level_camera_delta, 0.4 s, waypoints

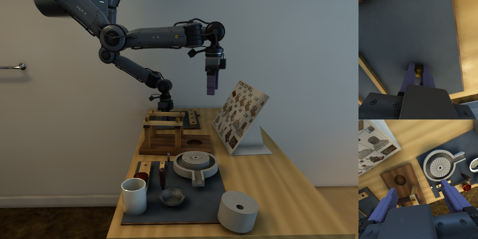R 127 214 1000, 0 100 0, -25 0 -97, 94. L -82 506 1473, 0 100 0, -49 0 -87, 16. Base. Camera 528, 0 32 95, 100 1 0

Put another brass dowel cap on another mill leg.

L497460482500500500484 B500500500
